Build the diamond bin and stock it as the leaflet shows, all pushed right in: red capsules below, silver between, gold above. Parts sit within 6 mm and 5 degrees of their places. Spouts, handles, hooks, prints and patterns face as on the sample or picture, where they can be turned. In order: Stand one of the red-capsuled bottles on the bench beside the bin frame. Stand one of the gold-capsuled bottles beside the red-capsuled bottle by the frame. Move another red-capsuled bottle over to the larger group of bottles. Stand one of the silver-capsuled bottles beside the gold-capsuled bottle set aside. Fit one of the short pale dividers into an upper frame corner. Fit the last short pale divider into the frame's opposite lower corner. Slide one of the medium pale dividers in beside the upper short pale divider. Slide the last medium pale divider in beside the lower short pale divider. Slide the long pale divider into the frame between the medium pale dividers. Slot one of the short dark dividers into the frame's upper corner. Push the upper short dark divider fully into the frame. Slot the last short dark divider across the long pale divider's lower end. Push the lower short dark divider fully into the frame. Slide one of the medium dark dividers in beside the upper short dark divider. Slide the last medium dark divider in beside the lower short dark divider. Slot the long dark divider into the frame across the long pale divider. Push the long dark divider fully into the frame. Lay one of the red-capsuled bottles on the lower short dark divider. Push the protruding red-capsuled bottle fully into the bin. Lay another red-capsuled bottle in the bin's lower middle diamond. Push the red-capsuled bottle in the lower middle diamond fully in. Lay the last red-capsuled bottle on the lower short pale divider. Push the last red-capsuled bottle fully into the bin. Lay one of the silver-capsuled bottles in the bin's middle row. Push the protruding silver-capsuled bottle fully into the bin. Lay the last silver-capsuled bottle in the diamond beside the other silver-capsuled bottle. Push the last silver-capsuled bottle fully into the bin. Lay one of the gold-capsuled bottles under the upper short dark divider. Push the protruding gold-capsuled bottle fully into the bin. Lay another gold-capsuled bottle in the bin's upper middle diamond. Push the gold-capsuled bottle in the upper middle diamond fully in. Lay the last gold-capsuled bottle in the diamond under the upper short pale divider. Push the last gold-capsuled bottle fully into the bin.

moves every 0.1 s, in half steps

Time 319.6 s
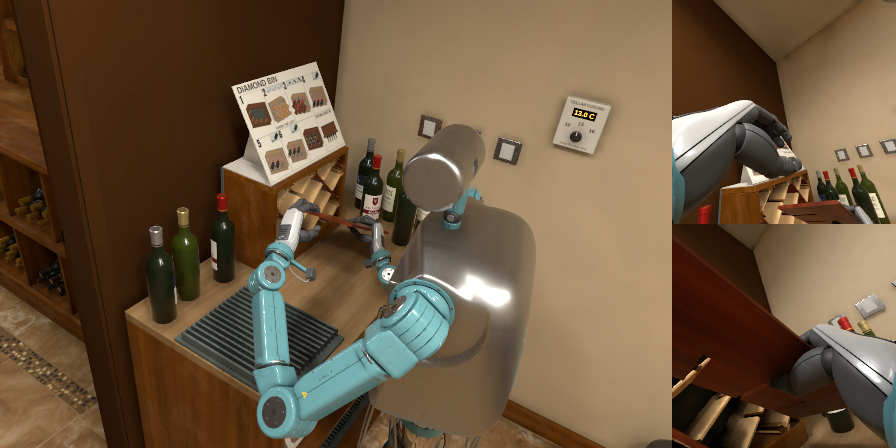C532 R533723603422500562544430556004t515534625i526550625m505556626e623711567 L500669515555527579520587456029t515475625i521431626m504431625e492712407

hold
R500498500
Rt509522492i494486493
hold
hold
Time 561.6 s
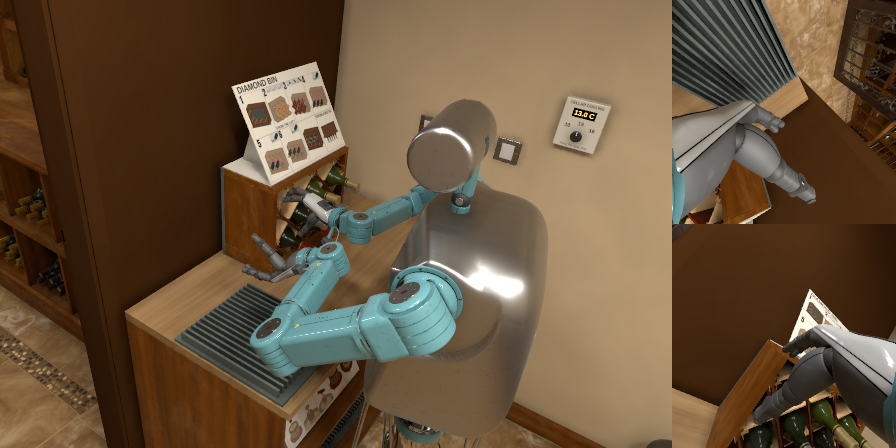C532 R486695562441567545455426551095t515491624i521600626m504602625e582679575 L462695509411476540520403486096t515511623i521396625m504395626e486686425

R528492531504536490500
R529490533504536490500
R529492533504536490500
R529492533504536490500
R529492533504536490500e482528479
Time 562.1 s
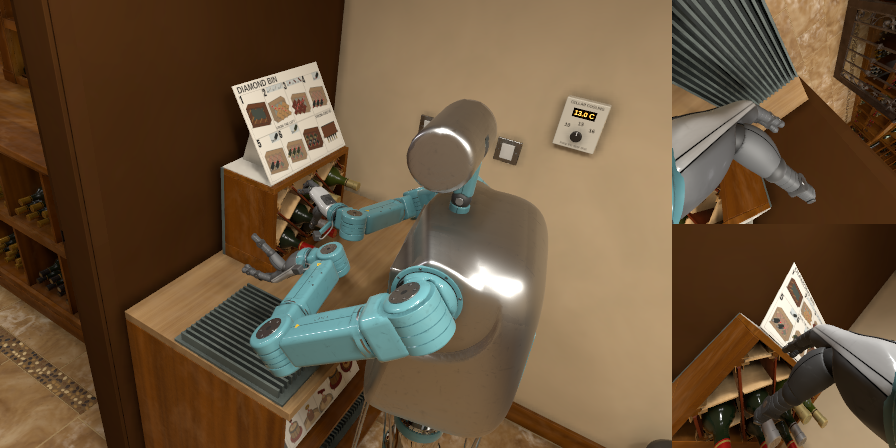C532 R495693572466569563468428561095t515491624i521600626m504602625e577683572 L462695509411476540520403486096t515511623i521396625m504395626e486686425

R532492536506536489500e489536472
R538492541503536486500e499538470
R546492547500534483500e510542465
R560496553497528477500e526538469
R570498557493522473500e538526482
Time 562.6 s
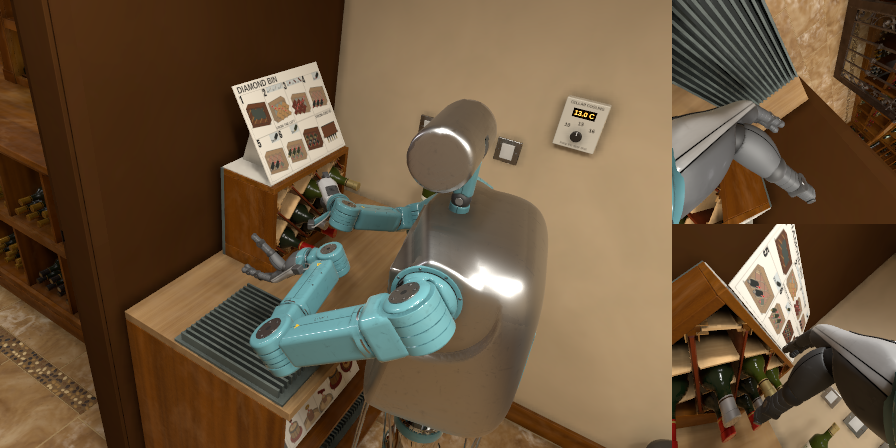C532 R508691584498571570477432569095t515491624i521600626m504602625e578693564 L462695509411476540519403486096t515511623i521396625m504395626e486686425

R577498562489514472500e551516489
R580500562485508470500e560512489
R581502560483500469500e564510488
R580502556481496469500e564508485
R580504556481494471500e567492497
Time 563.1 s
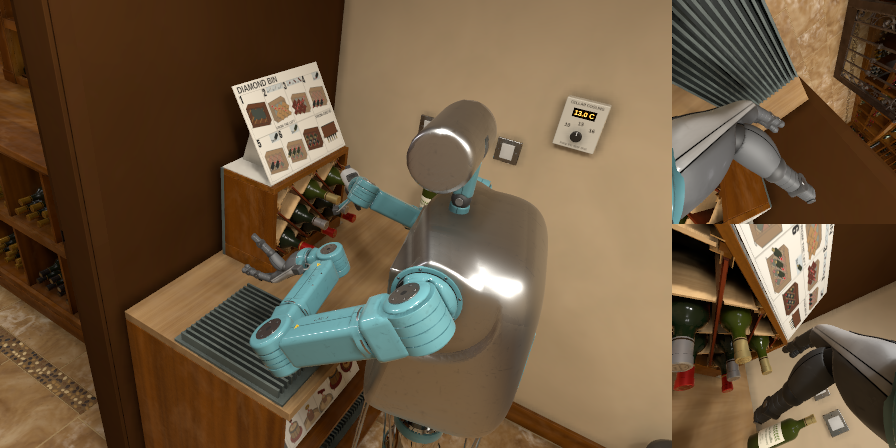C532 R531692600522578559463451579095t515491624i521600626m504602625e594696561 L462695509411476540519403486096t515511623i521396625m504395626e486686425

R581506558481492471500e572474508
R581510563481494471500e571468512
R580512567482496473500
R577516570485500476500
R575518574488502479500
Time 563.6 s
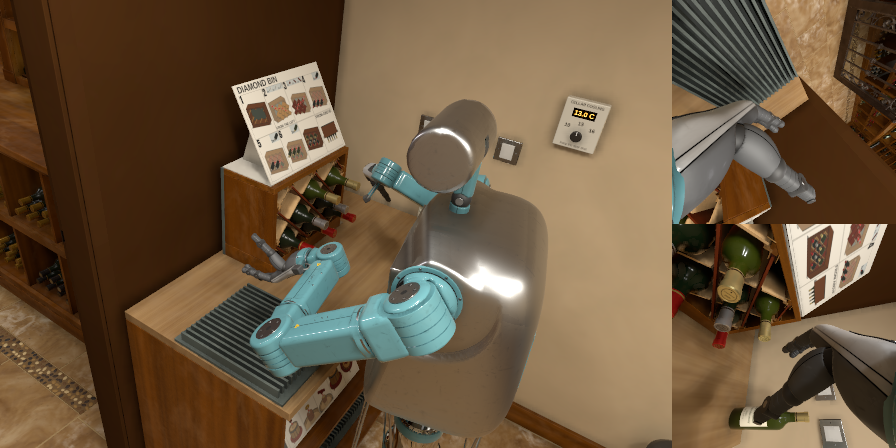C532 R553695617540579546450477584095t515491624i521600626m504602625e612689563 L462695509411476540519403486096t515511623i521396625m504395626e486686425

R573520577490504479500
R570522577492506480500
R567524577493508482500
R564526580497510483500e511478511
R564528583499512484500e504476516
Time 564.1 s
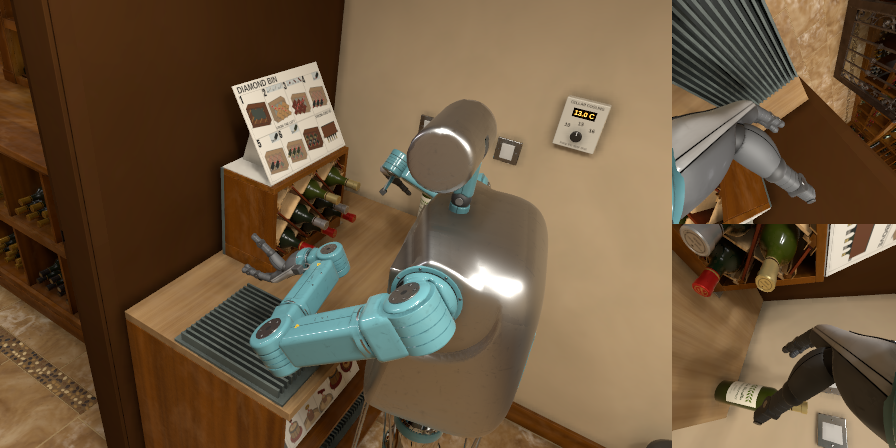C532 R572701638557574537453492588095t515491624i521600626m504602625e618684564 L462695509411476540519403486096t515511623i521396625m504395626e486686425

R561528583500512486500e496478518
R561530583500512486500
R560530581502512484500
R558530580502512487500
R557530573500510489500
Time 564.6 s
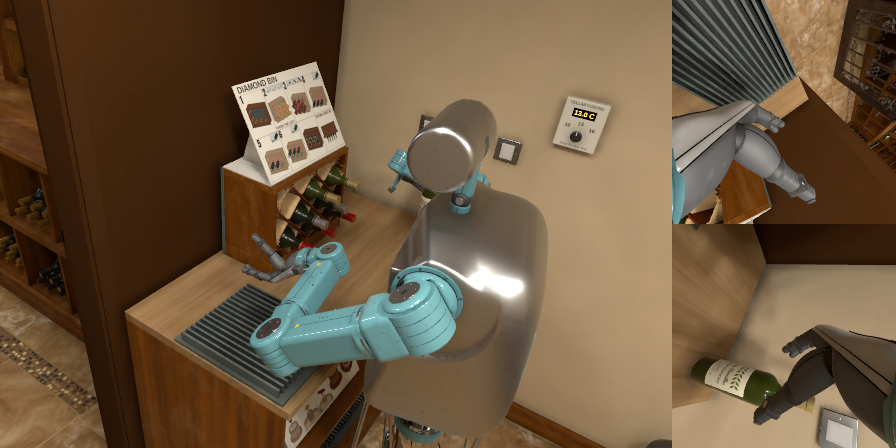C532 R590709660570565529463499593095t515491624i521600626m504602625e614678570 L462695509411476540519403486096t515511623i521396625m504395626e486686425

R549530553500506492500
R536526532501502496500
R520516514503500497500
hold
hold
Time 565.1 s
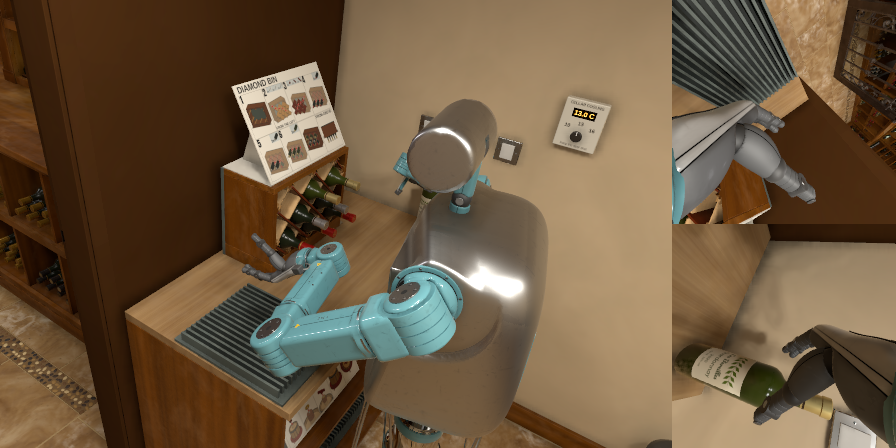C532 R598714668574562527466500594095t515491624i521600626m504602625e611677572 L462695509411476540520403486096t515511623i521396625m504395626e486686425

hold
hold
R510514507
R522530514499500501500
R532536516
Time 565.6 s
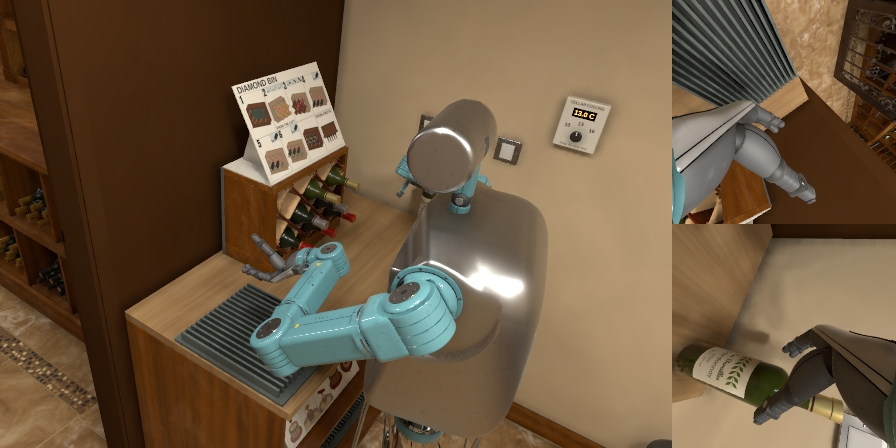C532 R601718670574562526466500594095t515491624i521600626m504602625e610677572 L462695509411476540519403486096t515511623i521396625m504395626e486686425

R539536515
R542534515
R539534515
R537532515
R532528513
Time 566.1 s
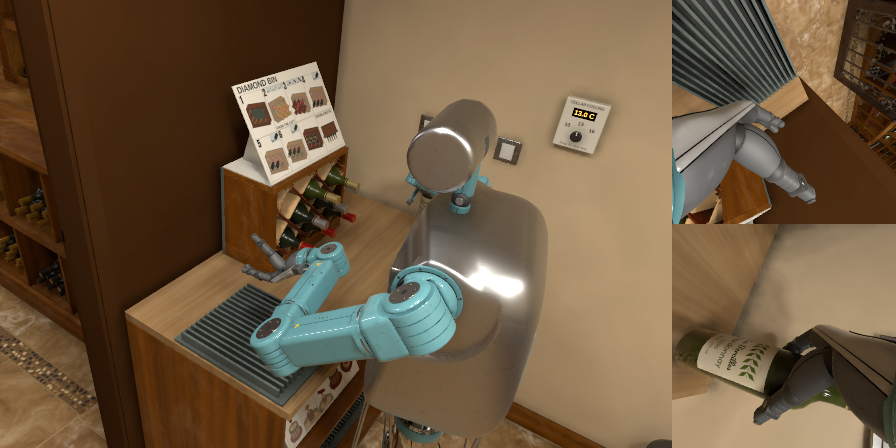C532 R612727674574562526466501594095t515491624i521600626m504602625e608678573 L462695510411476540519403486096t515511623i521396625m504395626e486686425

R520516506
R507506502
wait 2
Rt500503500i500502499m500498500
Rt500506500i500499499m500495500
Ri500500499
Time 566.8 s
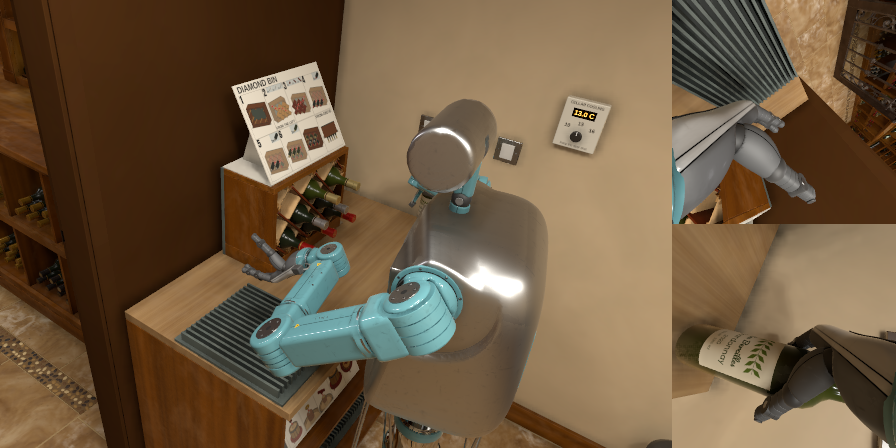C532 R614729675573562526466500594090t515494624i521598627m504600625e607678573 L462695509411476540520403486096t515511623i521396625m504395626e486686425

Rt500505500i500504499m500495500
Rt500505500i500507498m500495500
Rt500506500m500495500
Rt500506500m500495500
Rt500506500m500495500
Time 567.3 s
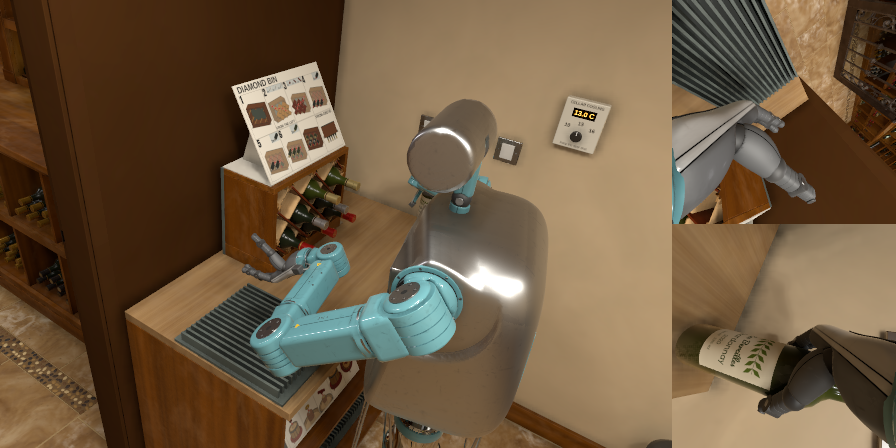C532 R614729675573562526466500594080t515503624i521602625m504593625e607678573 L462695509411476540520403486096t515511623i521396625m504395626e486686425

Rt500506500m500495500
Rt500501500m500495500
Rm500495500
Rt500499500m500495500
Rm500495500
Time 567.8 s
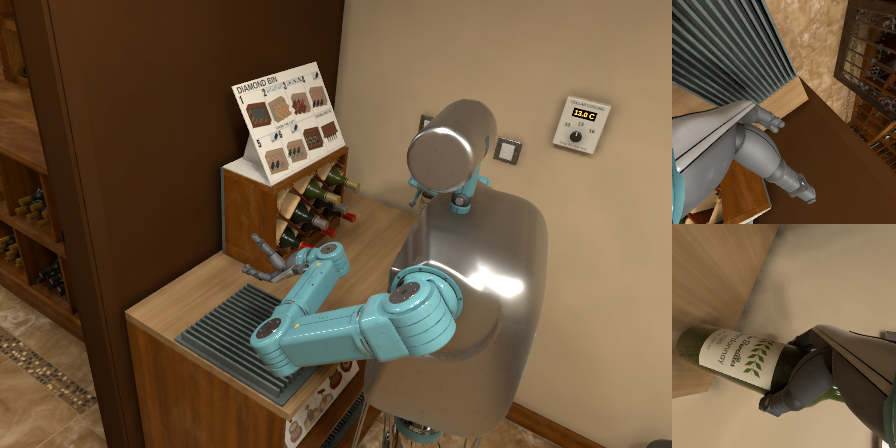C532 R614729675573562526466500594075t515504624i521602625m504584625e607678573 L462695509411476540520403486096t515511623i521396625m504395626e486686425

Rm500495500
Rt500502501m500499500
Rt501519500i500491502m500495499
Rt502535496i499479504m500490498
Rt503546490i499472503m500485497
Ri499477502m500484496
Rt504544489m500484496
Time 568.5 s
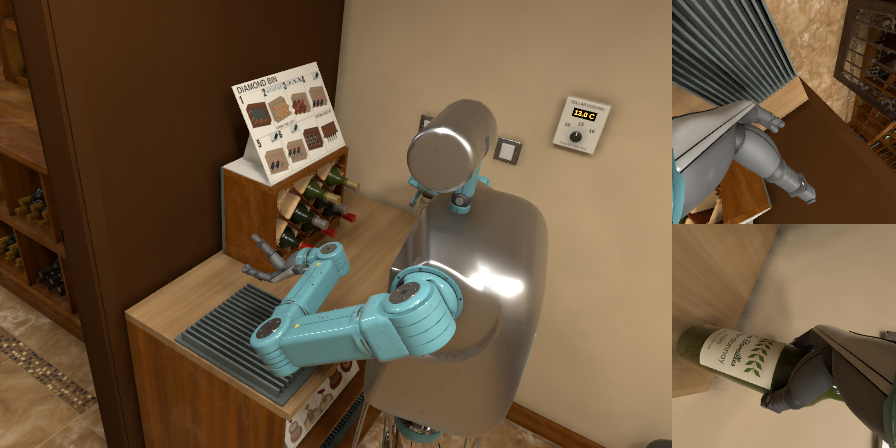C532 R614729675573562526466501594064t515509625i521592628m504583625e607678573 L462695509411476540520403486096t515511623i521396625m504395626e486686425

Ri499482501
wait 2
R497480500
R496458499
R489434494506502500500
R475424483510504502500t499542489m501483496
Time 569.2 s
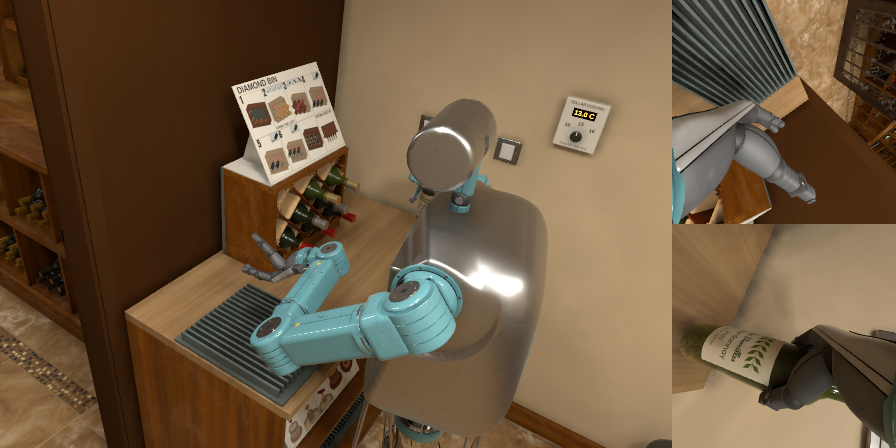C532 R613723674574562526466500594064t519510625i521593628m503583625e611676572 L462695510411476540520403486096t515511623i521396625m504395626e486686425

R448426464517506503500
R426438450521510505500e517516483
R420450435527510507500e509526480
R423456427527510510500t498542489i499481501e507530476
R430460420528508514500e506534472
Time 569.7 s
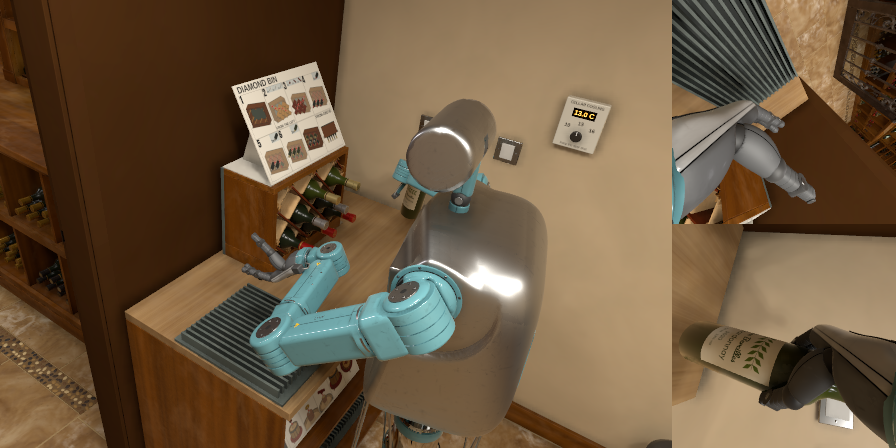C532 R596709660573560533474480594063t518509625i522592628m504583625e616681567 L462695510411476540520403486096t515511623i521396625m504395626e486686425

R435466416530504516500e506538469
R440470410529502519500e509538463
R446472405528500520500e510538459
R450474400529498522500e512538455
R455478399531496523500e513536451
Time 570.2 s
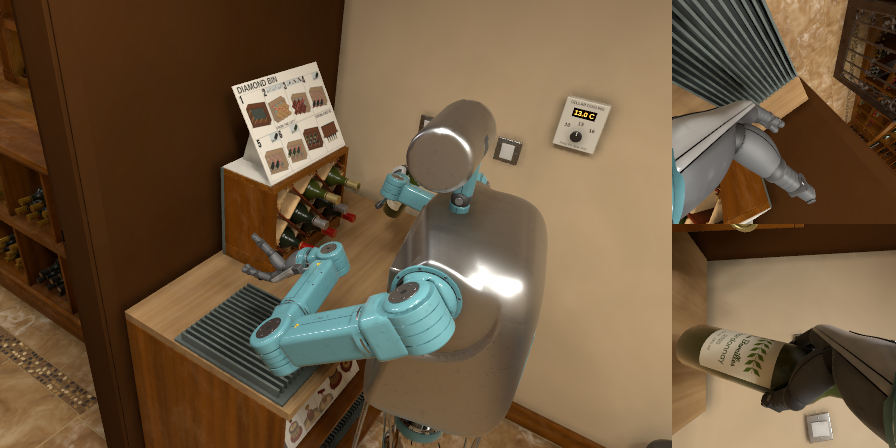C532 R580703637562562548480453586063t514509624i522590628m504583625e619691557 L462695510411476540520403486096t515511623i521396625m504395626e486686425

R459484398529494524500e515534446
R464486398528492526500e515530446
R466488396529492527500e513528448
R467486398531492526500e509526449
R466488399531492526500t506542490i497485501e499536434
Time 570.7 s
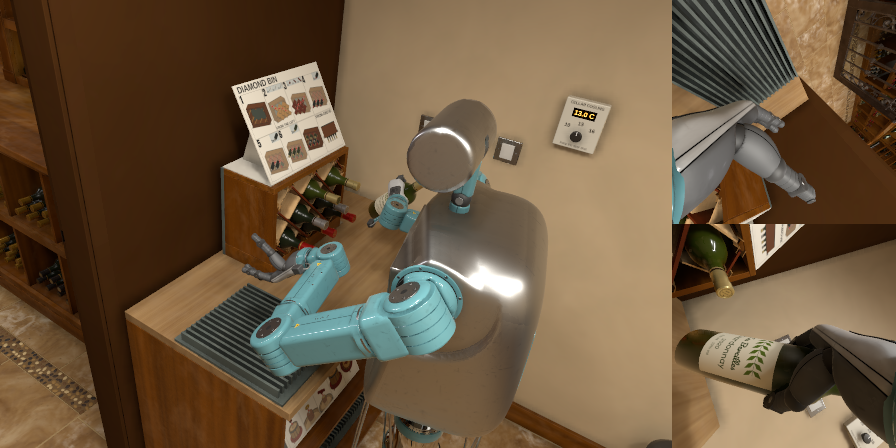C532 R570700610544558568487429569063t511509624i523590628m504583625e623699543 L462695510411476540520403486096t515511623i521396625m504395626e486686425

R466488399529492527500e492542421
R464490398528490526500e492534429
R463490399529490527500t508543490e490530426
R462492406529490527500e481528423
R456494415529490527500
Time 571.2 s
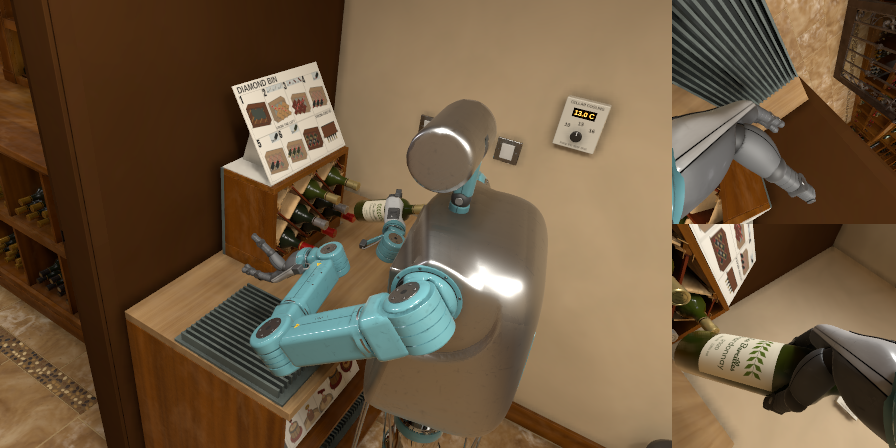C532 R561699585526548584500413549063t511508624i522590628m504582625e621707523 L462695510411476540520403486096t515511623i521396625m504395626e486686425

R447498423527488527500t509544490m501484497
R441502434527486527500
R433506448525484529500
R424512462525482529500t510544490i496486501
R414518481522480529500
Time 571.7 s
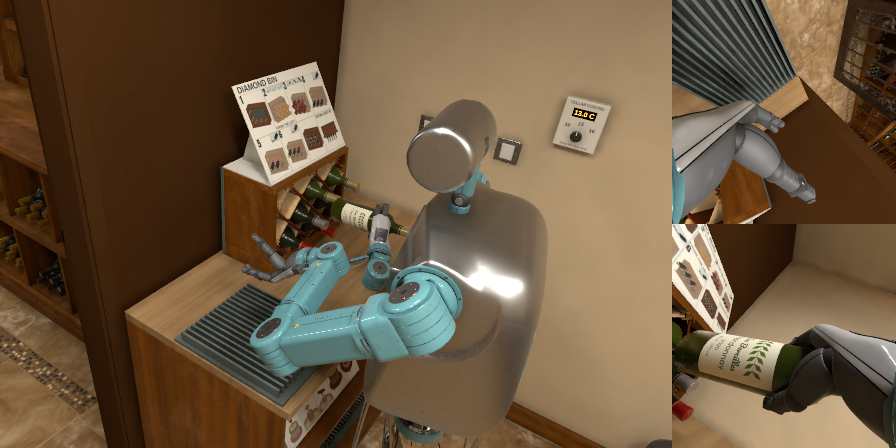C532 R545701570505532595516406530064t512508624i522590628m504582626e612712517 L462695510411476540520403486096t515511623i521396625m504395626e486686425

R407522499521478527500
R408522517518478524500
R413520529511482520500t511545490m500486497
R430512529505488514500
R450502523503492509500
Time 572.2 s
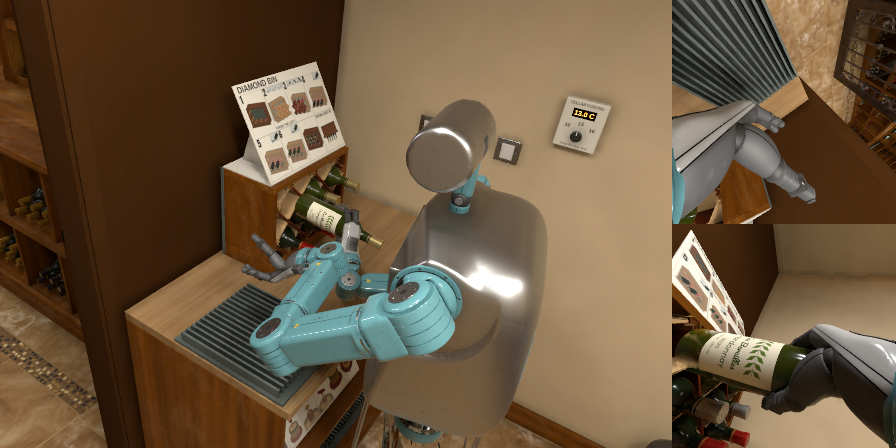C532 R521707575485519597528407522064t513507624i520591628m503581626e594715523 L462695510411476540519403486096t515511623i521396625m504395626e486686425

R476496512
hold
R500494497501500504500
hold
hold
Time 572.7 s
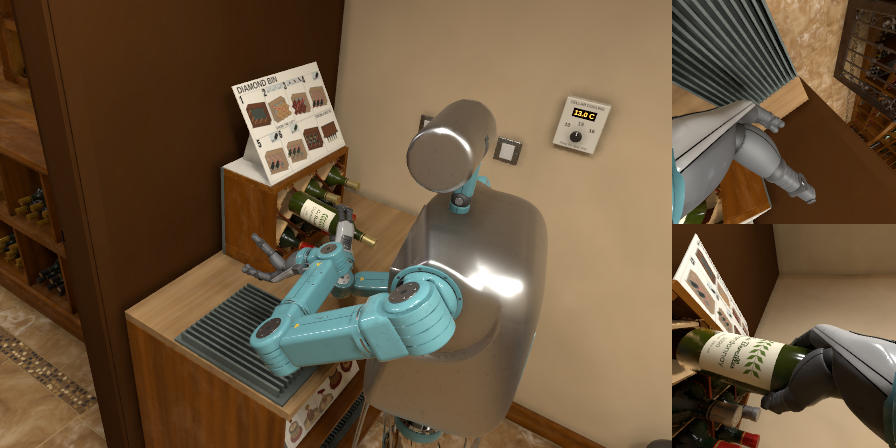C532 R517707577484518597529407522064t514507624i520591628m503581626e591715524 L462695510411476540519403486096t515511623i521396625m504395626e486686425

hold
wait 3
R503494497
hold
hold
hold
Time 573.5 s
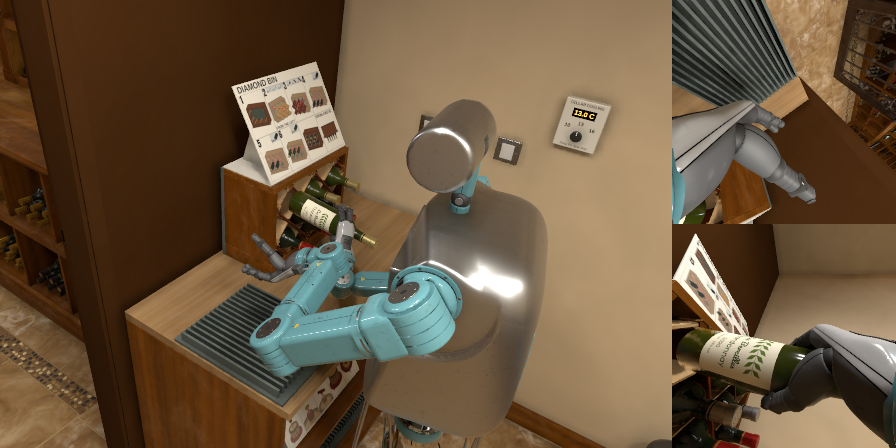C532 R518707577484518597529407523064t514507624i520591628m503581626e591715524 L462695510411476540519403486096t515511623i521396625m504395626e486686425

R497494500499498499500
R496492501496496493500
R496492504494496491500
R496494504494498494500
R497494500
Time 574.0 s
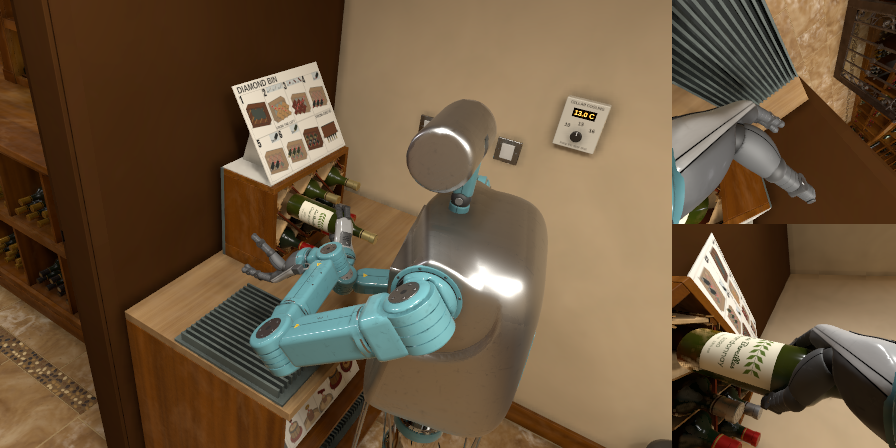C532 R516707578483525595521406528064t514507624i520591628m503581626e593715524 L462695510411476540519403486096t515511623i521396625m504395626e486686425

hold
Ri498486501
hold
hold
R499494501
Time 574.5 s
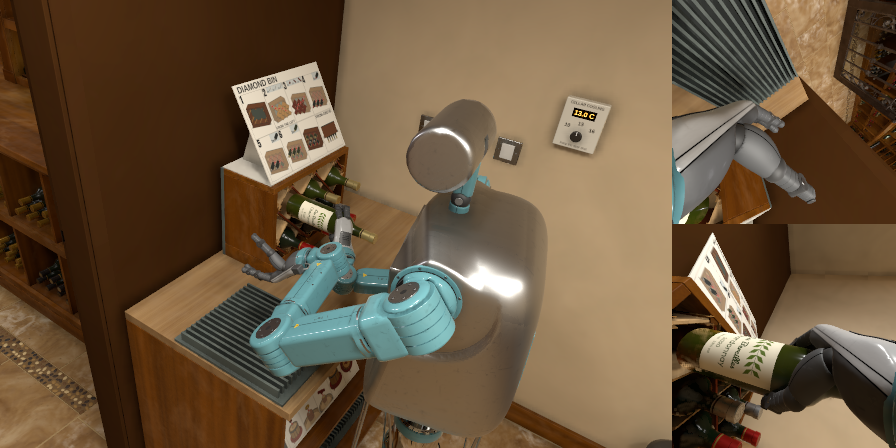C532 R516707578483525595521406528064t514507624i520590628m503581626e593715524 L462695510411476540519403486096t515511623i521396625m504395626e486686425

R494494503
R493494504
R491494506
R491494506
R490494504
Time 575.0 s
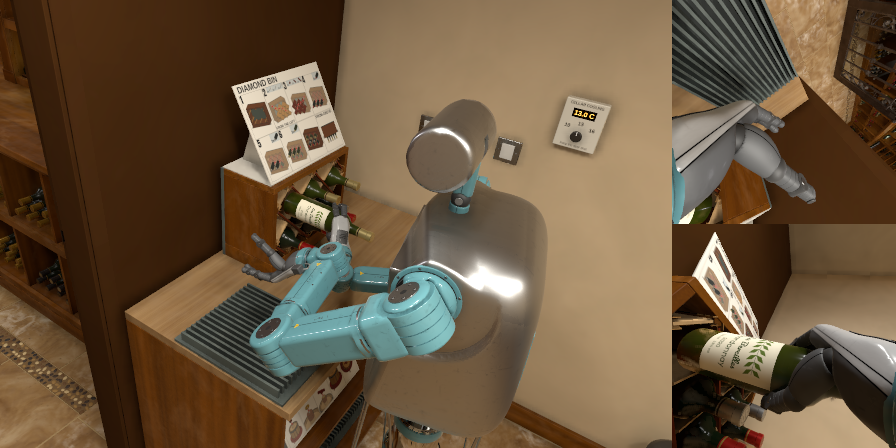C532 R514707580483525595521406528064t514507624i520590628m503581626e590715525 L462695510411476540519403486096t515511623i521396625m504395626e486686425

R491494503
R493494504
R493494504
hold
hold
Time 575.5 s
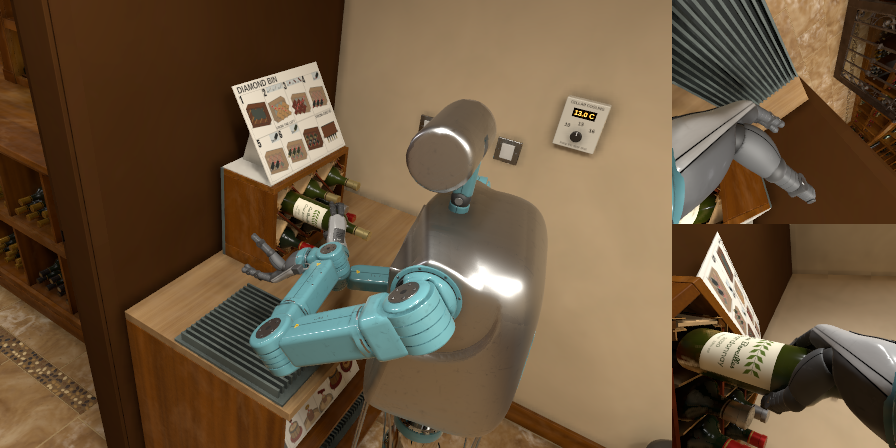C532 R512707581483524595521406528064t514507624i520590628m503581626e588715526 L462695510411476540519403486096t515511623i521396625m504395626e486686425

hold
R487494507
R470496518
R460496525
R457496525
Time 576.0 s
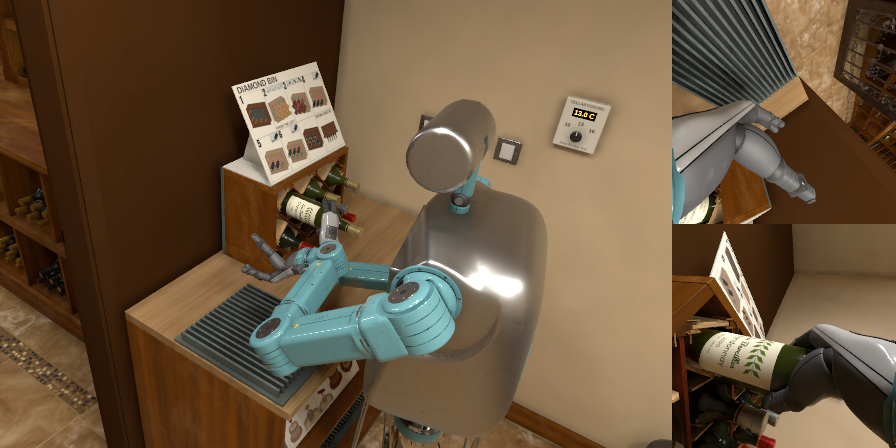C532 R505707585483524596521406528064t514507624i520591628m503581626e583714527 L462695510411476540519403486096t515511623i521396625m504395626e486686425

R459494524
R459494524501498504500
R459496524
R459496524
R459494524e456482526
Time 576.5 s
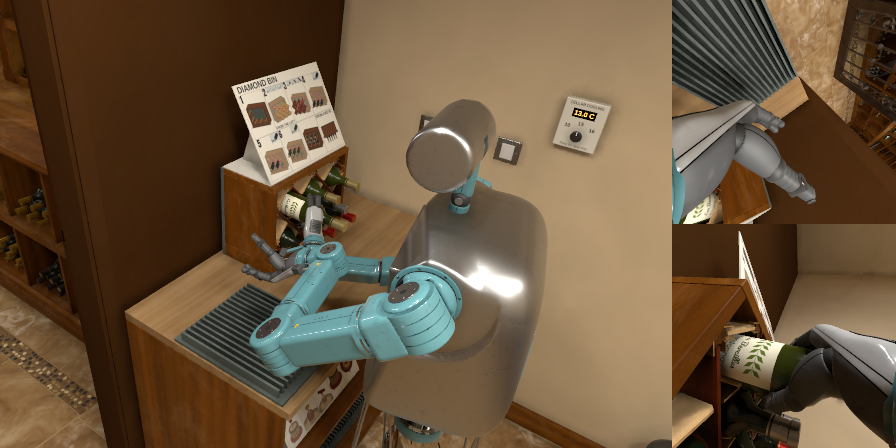C532 R494707592483524595521406527064t514507624i520591628m503581626e570712530 L462695510411476540519403486096t515511623i521396625m504395626e486686425

R460494525e456478532
R463494525e459480524
R469494519e463484511
R480494508
hold
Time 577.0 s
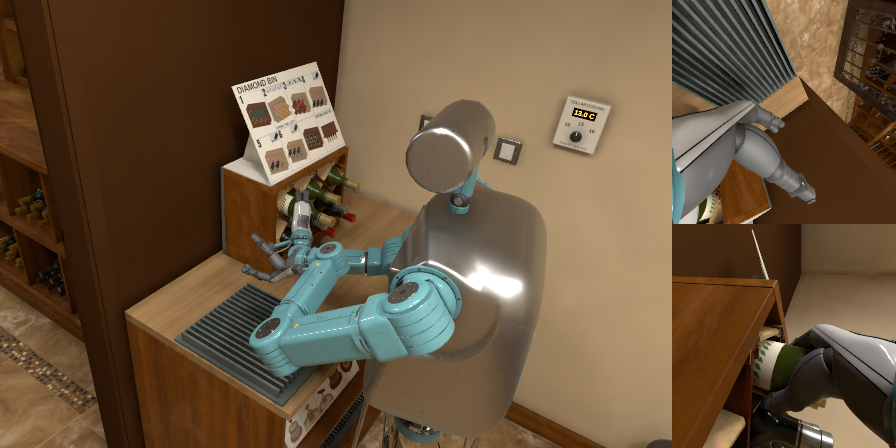C532 R485707598482524595521406528064t514507624i520591628m503581626e560707535 L462695510411476540519403486096t515511623i521396625m504395626e486686425

hold
hold
R503498500500500500500t506535495i498490501m501490499
Rt502512500i499497501m501497500
Rt500499500i500501500m500501500
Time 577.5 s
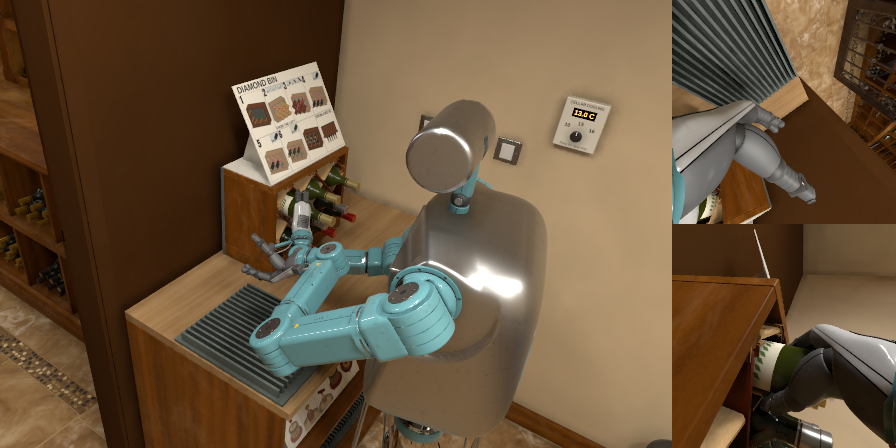C532 R486708598483525595520406528068t513504624i520592628m503581626e561707535 L462695510411476540519403486096t515511623i521396625m504395626e486686425

hold
Rt501501500i500502500m500503500
Rt502502500i500503499m500504500
Rt502498500i500505499m500508500
Rt502490500i501509498m500516500
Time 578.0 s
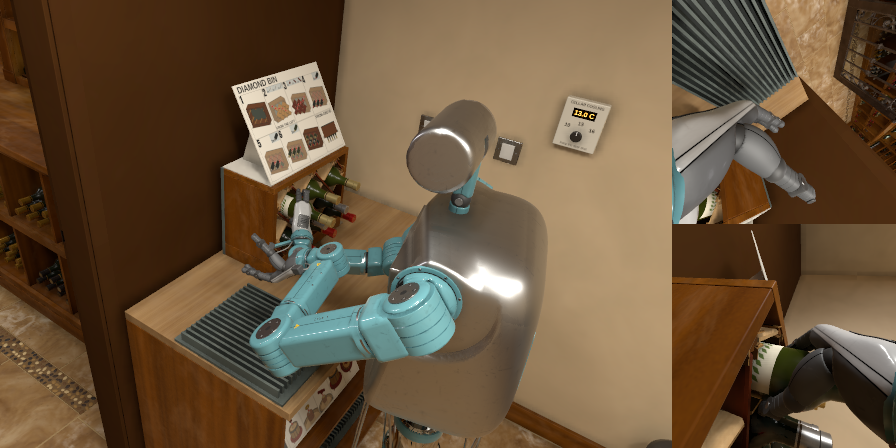C532 R486707597482524596521406527077t514499624i520593628m503587626e561707535 L462695510411476540519403486096t515511623i521396625m504395626e486686425

Rt503486499i501512497m501519500
Rt503487497i501509497m501515499
R500502500i501506498
hold
Rt501501500
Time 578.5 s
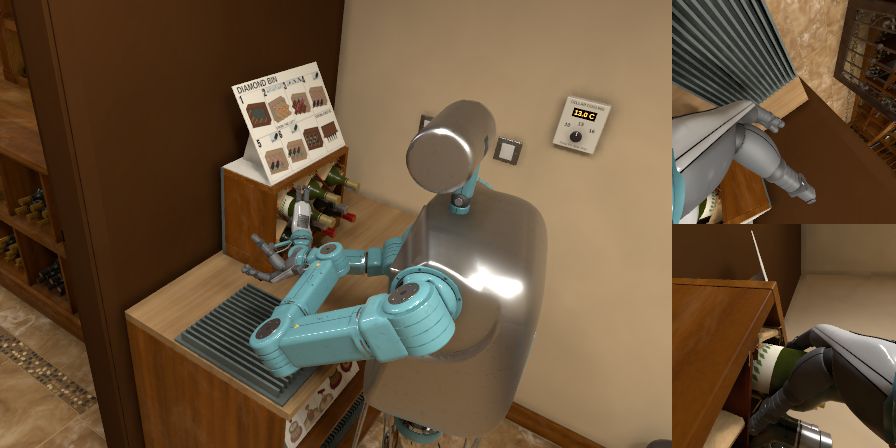C532 R486707597482524595521406527096t517482620i521602625m504605625e560707535 L462695509411476540519403486096t515511623i521396625m504395626e486686425

Rt501504502
Rt500505502i500503499
R500500500t498507503
R497502497t497506502
R496502496t497506502
R494504494t498505501
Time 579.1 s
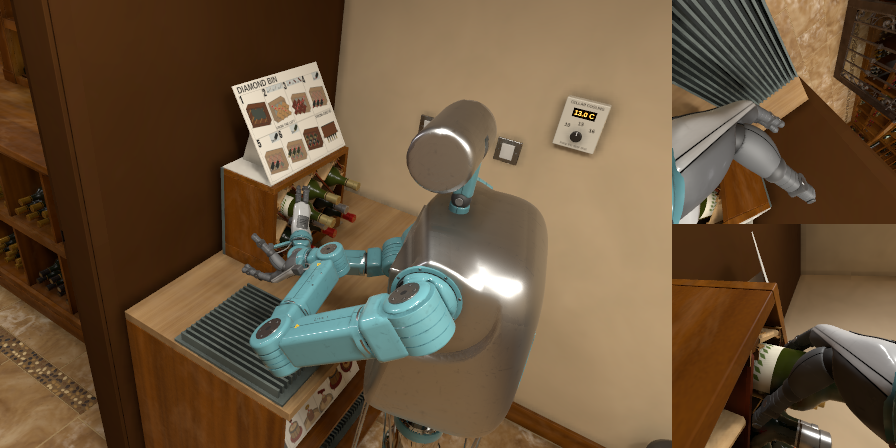C532 R485707597483524596521406527096t515489623i521605625m504605625e560707535 L462695510411476540520403486096t515511623i521396625m504395626e486686425

R496504493
R497504494t500501501i500499500
R499504496t501499500i500499500
R500502494t501498500i500501500
R512498480i500503499
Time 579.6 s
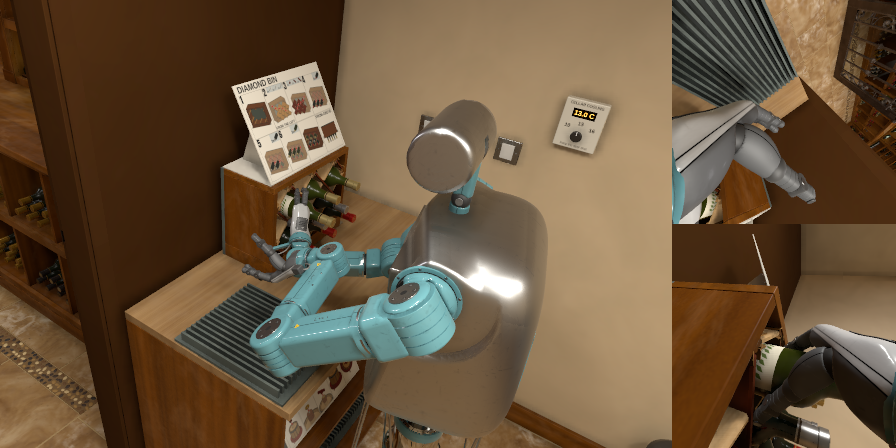C532 R485708595482524595521406528096t515490624i521601626m504605625e559707534 L462695510411476540519403486096t515511623i521396625m504395626e486686425

R526494461
R542492443
R553494434501496499500t500499500
R566504433502488493500
R577514436504480487500
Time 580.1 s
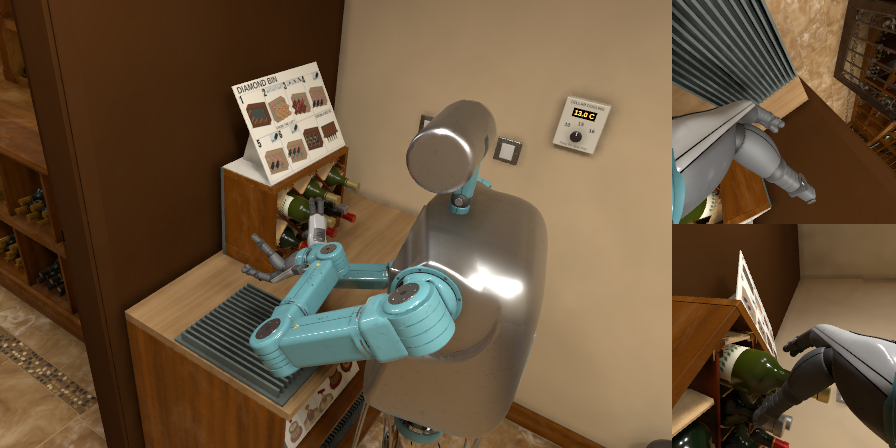C532 R499708579477525594516405529096t515489623i521602625m504605625e576713530 L462695509411476540519403486096t515511623i521396625m504395626e486686425

R584524440507474485500
R586528447507472485500
R578530460506470483500
R567532471506470483500
R551534486507472485500
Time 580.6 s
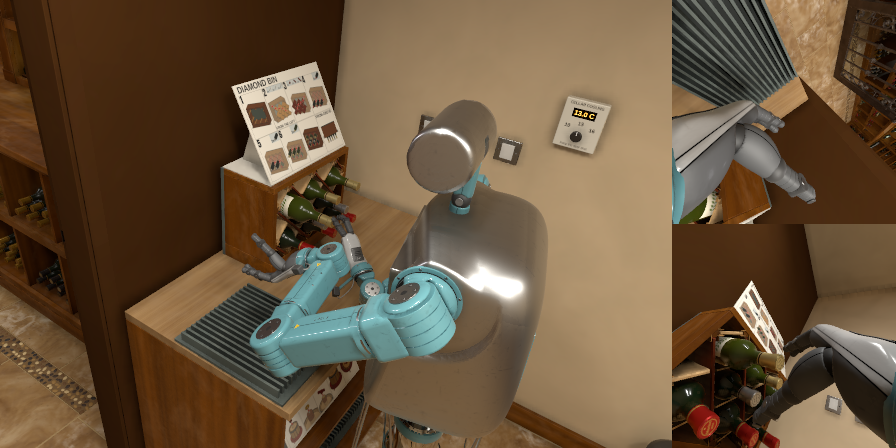C532 R519716567456525586493403524096t515489623i521602625m504605625e608709535 L462695509411476540520403486096t515511623i521396625m504395626e486686425

R538532499506474486500
R527526505504478487500
R520520506502484490500
R511512503
hold
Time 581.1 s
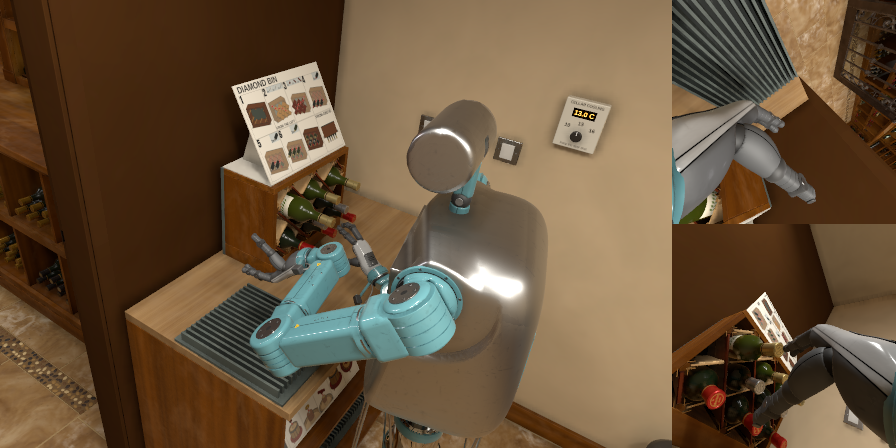C532 R524721567446527579482404520096t515489623i521602625m504605625e618702543 L462695509411476540520403486096t515511623i521396625m504395626e486686425

hold
hold
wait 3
R500500503
hold
R499500501
